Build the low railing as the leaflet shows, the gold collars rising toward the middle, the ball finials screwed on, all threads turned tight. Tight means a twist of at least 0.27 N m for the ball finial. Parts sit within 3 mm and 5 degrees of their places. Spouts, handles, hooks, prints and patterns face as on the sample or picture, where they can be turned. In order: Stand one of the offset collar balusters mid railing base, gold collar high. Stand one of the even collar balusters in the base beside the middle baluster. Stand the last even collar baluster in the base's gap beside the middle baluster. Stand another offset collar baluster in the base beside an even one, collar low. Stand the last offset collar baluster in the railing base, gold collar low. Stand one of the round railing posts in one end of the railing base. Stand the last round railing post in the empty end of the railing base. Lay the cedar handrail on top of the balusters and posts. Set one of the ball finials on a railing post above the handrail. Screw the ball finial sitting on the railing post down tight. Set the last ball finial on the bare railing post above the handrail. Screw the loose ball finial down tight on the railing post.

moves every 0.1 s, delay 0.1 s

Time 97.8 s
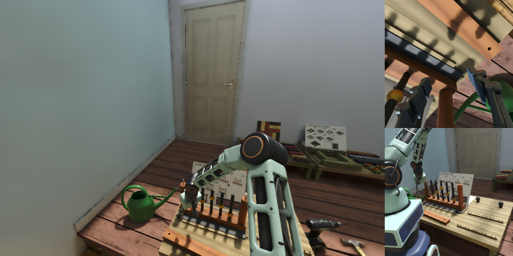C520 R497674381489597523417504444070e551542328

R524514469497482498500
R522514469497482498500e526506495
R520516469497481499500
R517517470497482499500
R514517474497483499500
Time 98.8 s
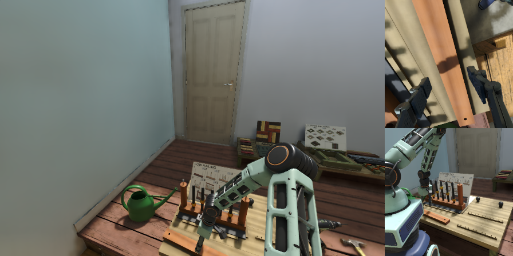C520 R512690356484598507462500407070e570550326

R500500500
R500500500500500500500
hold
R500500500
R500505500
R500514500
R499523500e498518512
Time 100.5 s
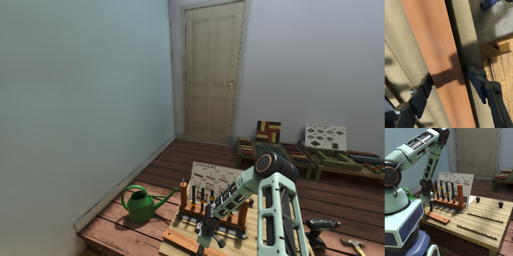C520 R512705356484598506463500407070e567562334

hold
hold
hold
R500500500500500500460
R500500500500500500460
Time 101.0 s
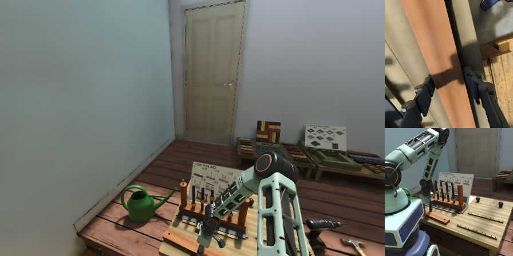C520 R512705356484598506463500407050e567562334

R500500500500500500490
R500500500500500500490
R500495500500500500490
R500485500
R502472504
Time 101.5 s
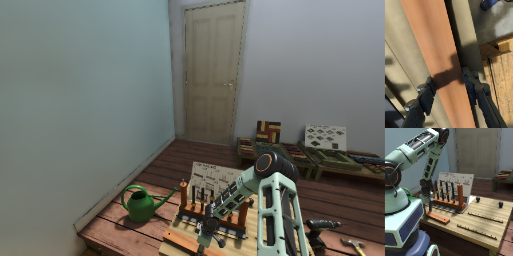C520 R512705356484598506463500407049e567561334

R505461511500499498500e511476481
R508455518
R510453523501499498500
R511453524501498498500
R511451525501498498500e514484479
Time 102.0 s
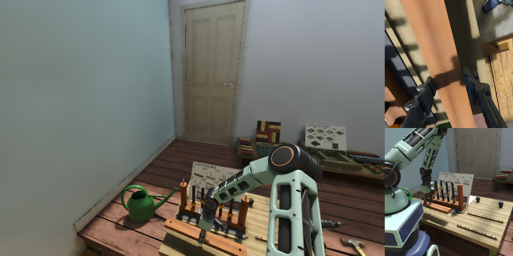C520 R516684363487599507464501407049e572549324

R510451523501498499500e514487479
R510450522502498501500e512487479
R509450521e510488481
R510450521501499501500e509491484
R510453524500498502500
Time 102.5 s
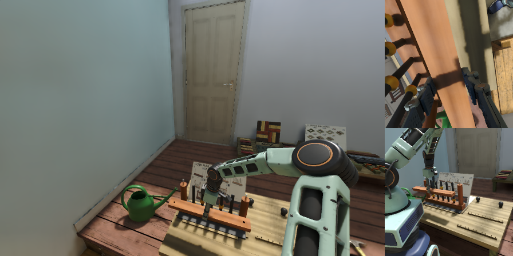C520 R521657375487599508468504405049e579541313

R512454528
R514460532499499502500
R516466536499499502500
R517478537
R516492533499501500500
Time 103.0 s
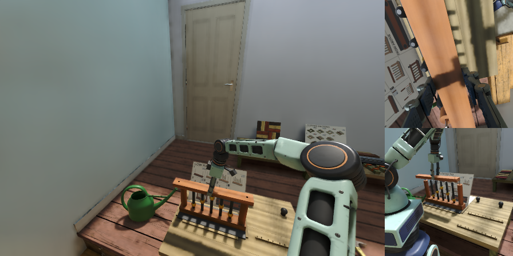C520 R528634391484598506471501404049e581542312

R510504523
R504510512
R501509503501500500500e504508503
R500504500e504505501
hold
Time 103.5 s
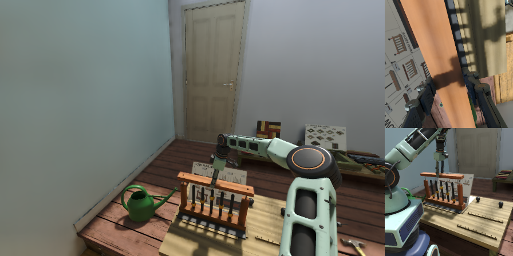C520 R533635401483598505470500405049e580549318

hold
hold
R500501500
R500502500
R500504500
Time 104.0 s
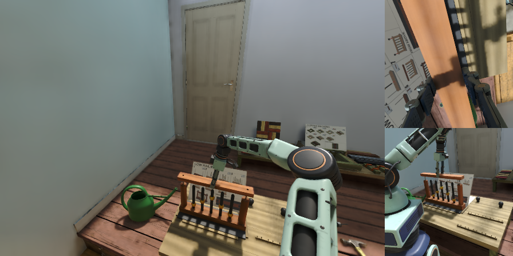C520 R533636401483598505470500405049e580549319

R500506499
R500508499
R500508500
hold
R500501500
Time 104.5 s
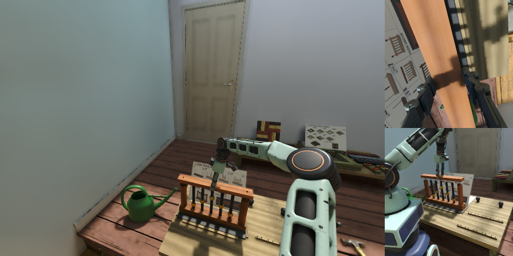C520 R533639401483598505470500405049e581551319

hold
hold
R500505500
R500510500
R500513500
R500512500
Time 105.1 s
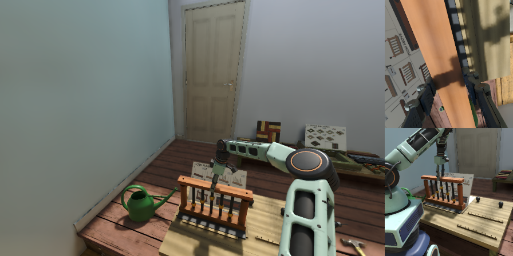C520 R533643401483598505470500405049e581552320

R500511499
R500509500
R500505500
hold
hold
R501501500500500500517
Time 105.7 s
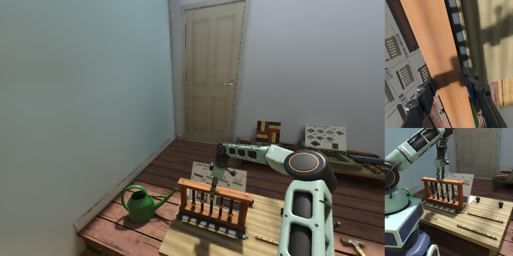C520 R533647401483598505470500405049e581554321

hold
hold
hold
hold
hold
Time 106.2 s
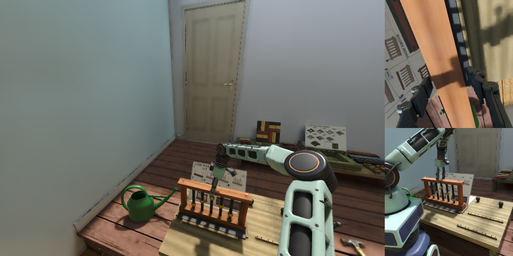C520 R533647401483598505470500405066e581554321

R500495500
R500485500
R505477504500504500500
R515474511501511501500
R528479517502516502494e508497491
R539486520503518503500
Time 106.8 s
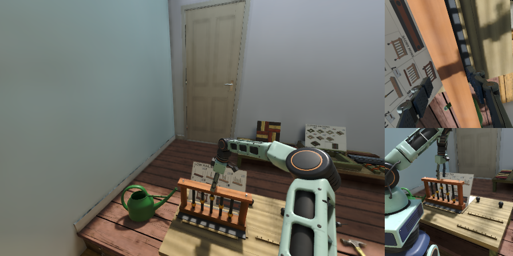C520 R536639403483598507463501407066e581550319

R547494518503517503500
R551501515503517502500
R551507511503516501500
R552513508502514500500e515510492
R552517505502513500500e517513492
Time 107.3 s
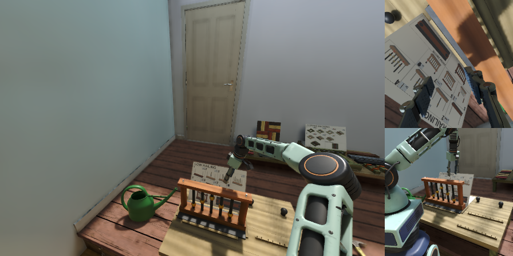C520 R561637412483597518435503424060e587552314

R551522501502513500500
R548525500502512500500
R545528498502512500500
R545532498503513500500
R542535497503513501500
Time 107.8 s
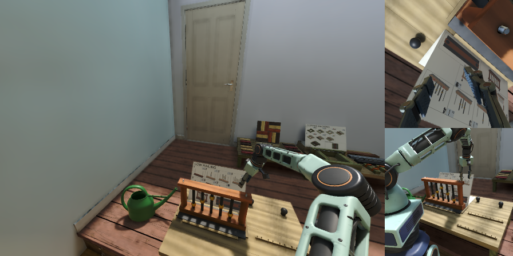C520 R588649413487596524419504441060e596559311

R539539498502514501500e514523496
R533541501503514502500
R528544504503516502500
R521544508504517502500
R512539513504517503500
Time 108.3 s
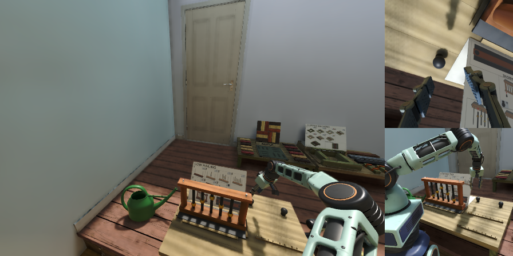C520 R608671413491594532406503465060e602572310

R506533514504515503500
R501526514503512502500
R499519510502509501500
R498510506501505500500
R500504502
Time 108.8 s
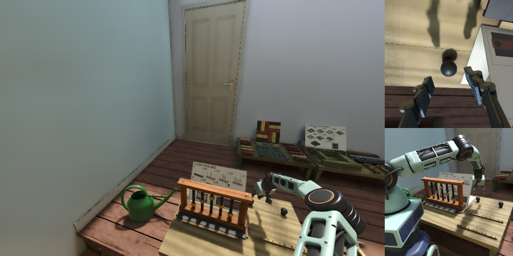C520 R611687419495592538401499490060e601582315

hold
hold
hold
R499509504
R499519508
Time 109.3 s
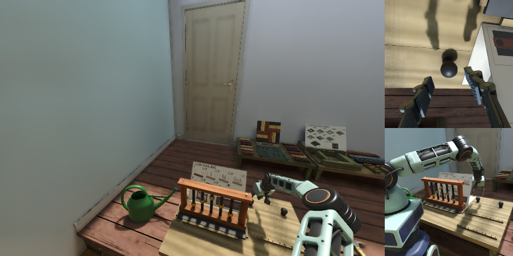C520 R611689420496592539400500491060e600583316

R498527511
R499526511e494529509
R499522509
R500516507
R499509504
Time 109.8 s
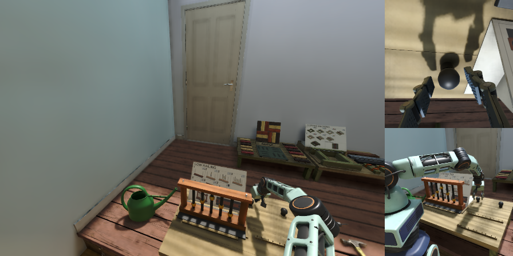C520 R610702425496592538400499491060e597596321

hold
hold
R501500500500500500460
R501500500500500500460
R500500500500500500460
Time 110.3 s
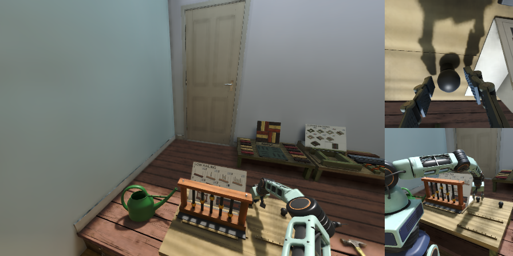C520 R610703426496592539400500491054e596598322

R500500500500500500460
R500500500500500500461
hold
hold
hold
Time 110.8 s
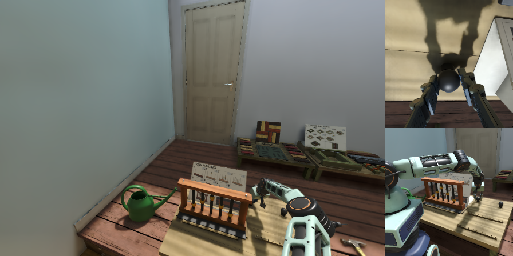C520 R610703426496592539400500491037e596598322

R500498500
R500490498
R502479494500501500500
R506465487500502500500
R508455481500503500500
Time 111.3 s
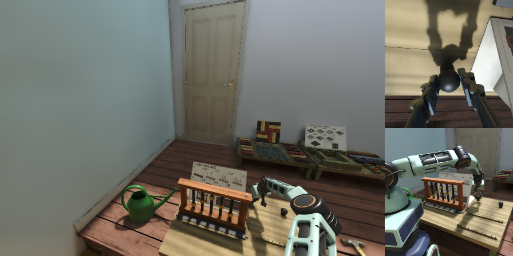C520 R611697424497592539400500492037e597594321

R506449479500504500500
R500448481500504500500
R491447484500503500500e499452479
R484448486500503500500e494455481
R478450487500503500500
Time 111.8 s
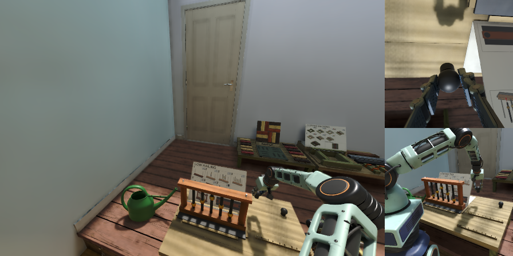C520 R610670414501592540400501499037e600567310

R472452488500502501500
R470455487500502501500
R468457484500502501500
R466460480499502501500
R465462476499502501500
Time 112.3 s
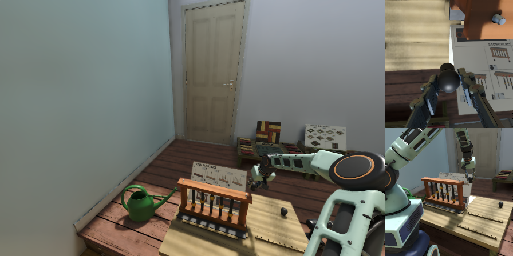C520 R595645406502591541400501504037e591543300

R466467471499503501500e479466474
R469472468499503501500e479469472
R475481468499503501500
R481490471499502501500
R489501482499502501500
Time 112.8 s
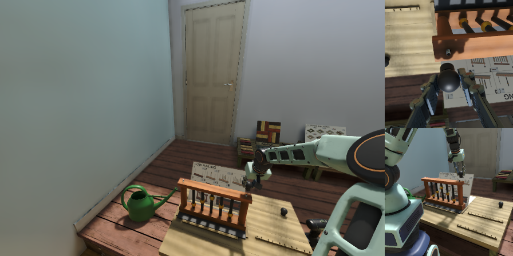C520 R580631390504592540400500510037e578524287

R496507493
R499507499
hold
hold
hold
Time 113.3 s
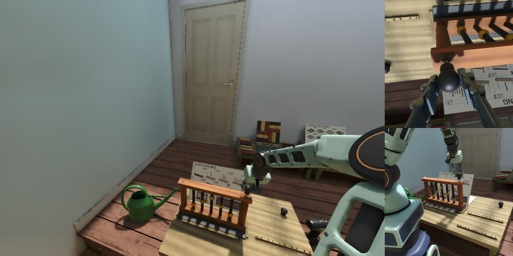C520 R578633386504592539401500511037e576522285

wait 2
R500500501
R500502501
R500505501
R500507500
R500507500
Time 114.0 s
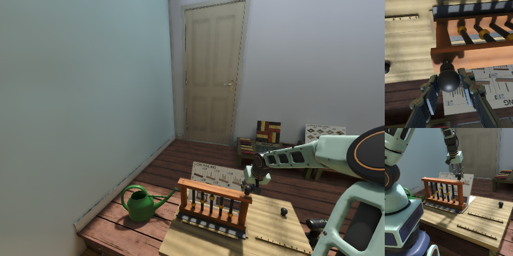C520 R578634387504592539401500511037e576522285

R500507500
hold
hold
hold
R500501500
R500504500500500500515
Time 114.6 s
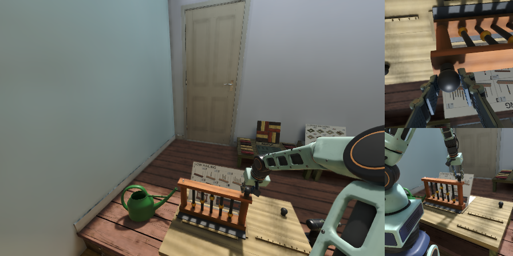C520 R578637387504592539401500511037e576523287

hold
hold
hold
R500500500499500500500
R500500501497500500500
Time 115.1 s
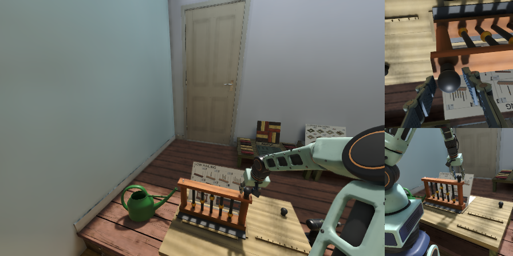C520 R578638387504592539401500511052e576523287

R500500501494500500500
R500500500490500501500
R500500501486500502500
R500500501485500502500
R499500501485500501500
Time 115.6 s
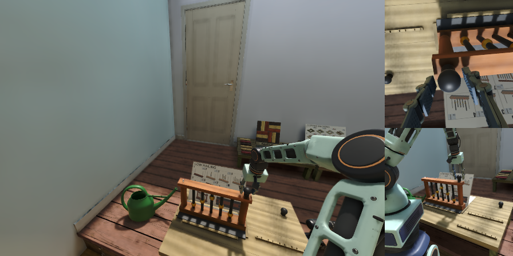C520 R578638387502598522401500511052e579527293

R499500500486500501500
R500500500488500501500
R501500500492500501500
R500499500495497500500
R500500500498479500500e508509503
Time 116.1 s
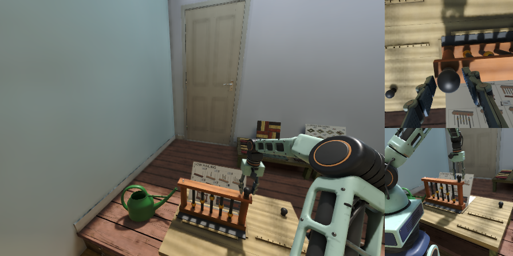C520 R578637387500600501401500510052e580535304

R500500500500459500500
R501500500500451500500
R500500500500449500500e515511498
R500500501500449500500
R500501500500448500500
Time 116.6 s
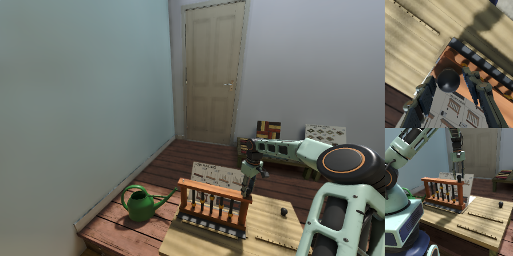C520 R578637387500600500423500436052e586540304

R500500500500449500500e513513498
R499500500500449500500
R501500500500448500500
R500500500500448500500e512514498
R499500500500449500500
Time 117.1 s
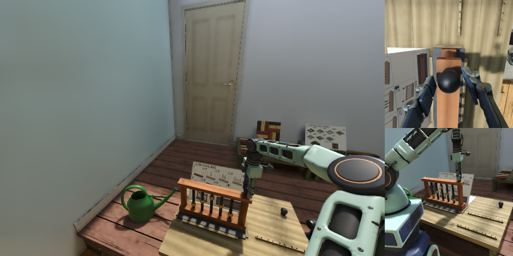C520 R578637387500600500518500402052e594548303

R500501500500449500500
R500500500500449500500e511514499
R500500500500449500500
R500501500500449500500
R499500500500451500500e508513500
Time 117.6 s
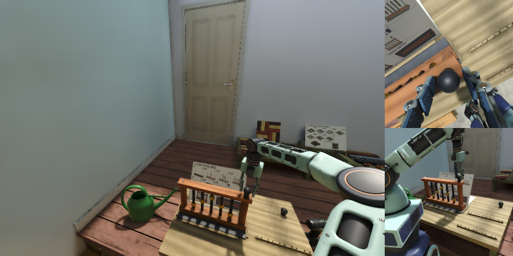C520 R578637387500600500586500450052e598554303

R500500500500469500500
hold
R500500500500499500500
R500500500500500500460
R500500500500500500460
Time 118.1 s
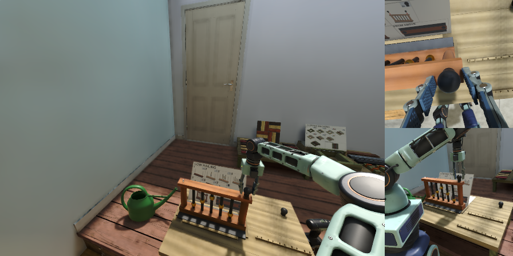C520 R578637387500600500599500485052e601558303

R500500500500501500460
R500500500500501500460
hold
hold
R500500500500503500500
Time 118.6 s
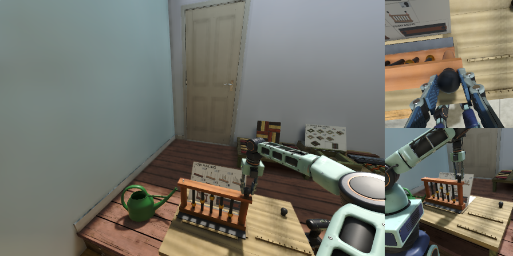C520 R578637387500600500599500484037e601557303

R500500500500522500500
R500500500500542500500
R500500500500551500500e493488500
R500500500500553500500
R500500500500553500500
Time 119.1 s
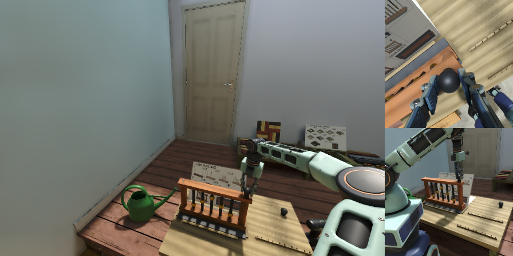C520 R578637387500600500571500430037e598554303

R500500500500552500500e490488500
R500500500500553500500
R500500500500553500500
R500500500500552500500e489487501
R500500500500554500500
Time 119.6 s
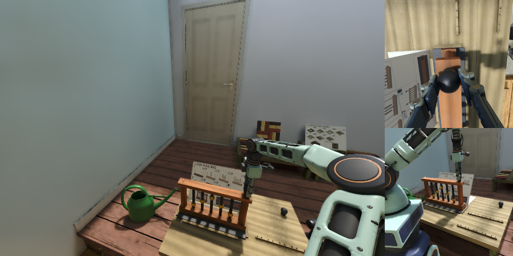C520 R578637387500600500481500402037e592546303

R500500500500554500500
R500500500500553500500e488489502
R500500500500552500500
R500500500500552500500
R500500501500553500500e486491503
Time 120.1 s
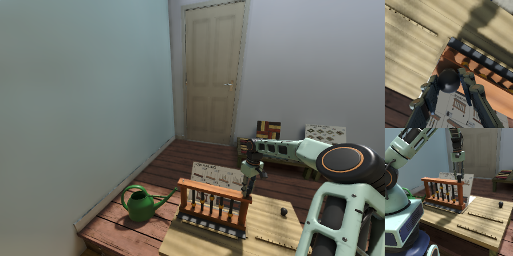C520 R578638387500600500407500462037e585540304

R500500501500554500500
R500500501500552500500
R500500501500553500500e487492503
R500500500500553500500
R500500500500553500500
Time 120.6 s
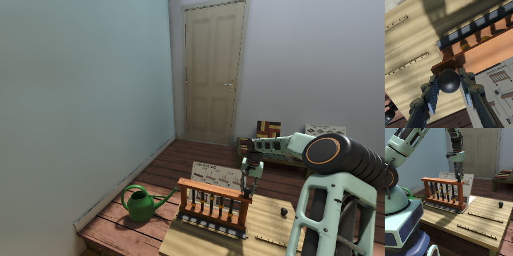C520 R578638387500600500419500558037e578534306

R500500500500552500500
R500500500500553500500e487495504
R500500500500553500500
R500500500500554500500
R500500500500552500500
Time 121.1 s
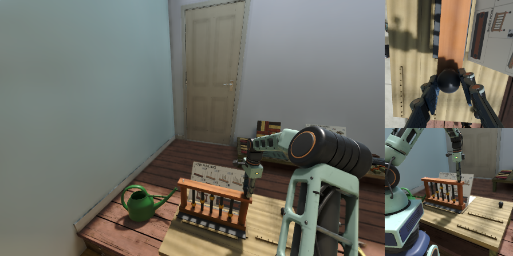C520 R578638387500600500504500600037e570531308

R500500500500553500500e489497504
R500500500500553500500
R500500500500550500500
R500500500500531500500
R500500500500511500500
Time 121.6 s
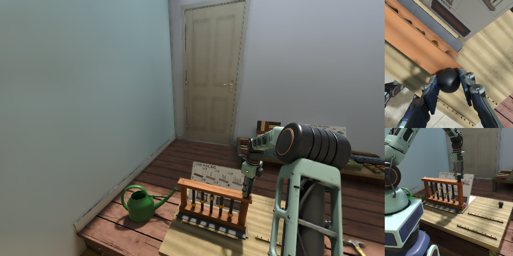C520 R578638387500600500582500557037e562529310

R500500500500502500500
hold
hold
R500500500500499500512
hold
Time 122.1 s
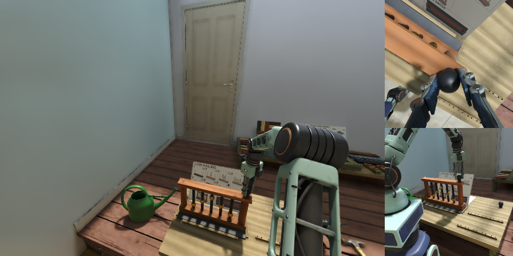C520 R578638387500600500585500553037e562529310

R500500500500500500500
hold
R500500500500496500500
R500500500500477500500
R500500500500456500500e514503496
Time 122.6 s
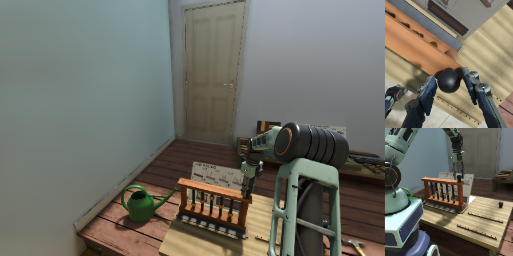C520 R578638387500600500581500559049e562529310

R501500500500447500500
R501500500500445500500
R500500500500445500500
R500500500500445500500e516506496
R500500500500445500500
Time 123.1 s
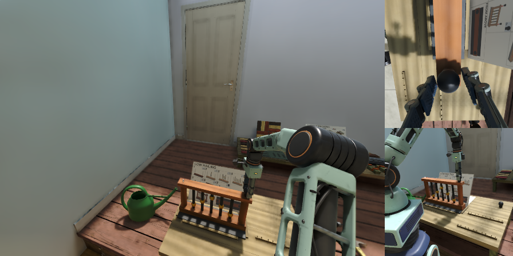C520 R578638387500600500495500600049e569530308

R500500500500445500500
R499500500500444500500e517508496
R500501500499443500500
R501501500500445500500
R500500500500444500500e516509496
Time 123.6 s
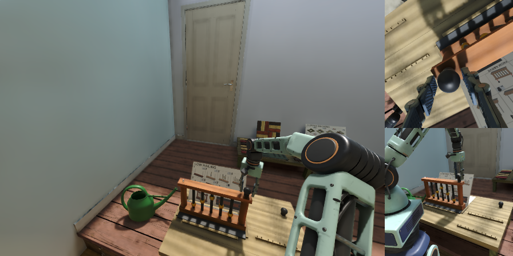C520 R578638387500600500411500545049e577534306

R500499500500445500500
R500500500500446500500
R500501500500445500500e516512497
R500501500500444500500
R501500500500445500500
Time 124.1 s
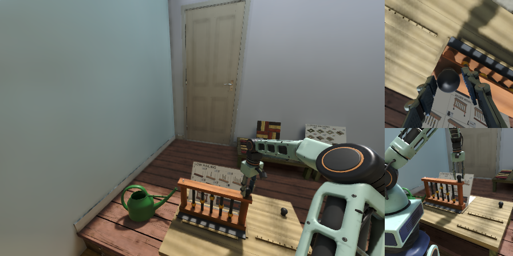C520 R578638387500600500415500447049e586539304

R500500500500444500500e514513498
R499500500500444500500
R500500500500445500500e514515499
R500500500500445500500
R500501500500445500500
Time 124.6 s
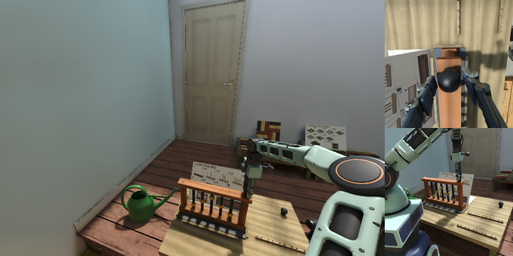C520 R578637387500600500503500400049e593547303

R500500500500444500500e511515500
R499500500500447500500
R500500500500468500500
hold
R500500500
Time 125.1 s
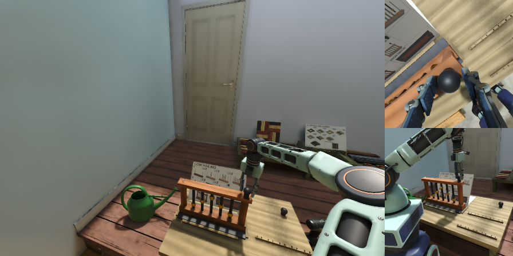C520 R578637387500600500575500434049e598553303

R500500500500500500460
R500500500500500500460
R500500500500500500460
R500500500500500500460
hold
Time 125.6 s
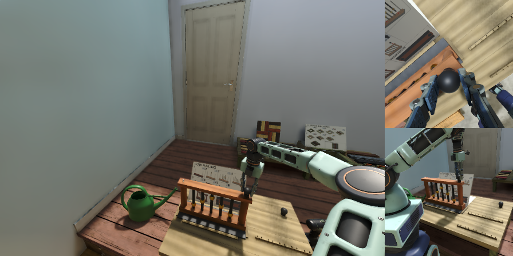C520 R578637387500600500575500434038e598553303

hold
R500500500500504500500
R500500500500523500500e497495500
R500501500500544500500
R500501500500553500500e490487501
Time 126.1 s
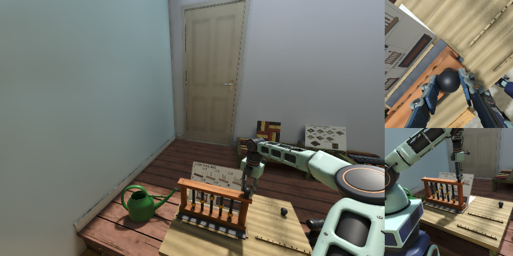C520 R578637387500600500558500418037e597552303

R500501500500556500500
R499501500500556500500e488486501
R499501500500555500500
R500501500500555500500e488488502
R500501501500556500500
